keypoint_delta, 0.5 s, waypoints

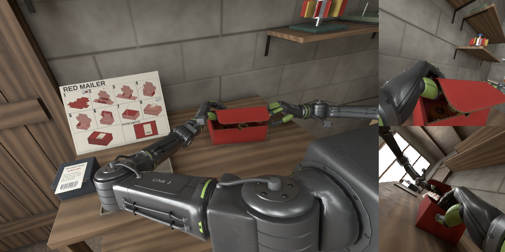R 296 463 653, -83 55 -5, -55 -83 -3, 21, tips 15 29 124, 21 65 125, 4 65 126, -13 65 122, -28 67 109. L 110 406 666, 87 35 36, 11 57 -82, 5, tips 8 -43 121, 21 -60 125, 3 -67 127, -12 -74 121, -27 -53 108. Base. Camera 1379, -4 57 82, 100 8 0

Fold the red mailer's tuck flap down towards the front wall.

R500507500498497500503504500t500500500i500498500m500498499r500500500l500500500 L500499500500500503501505495t500499500i500500500m500500500l500499500 B500500500
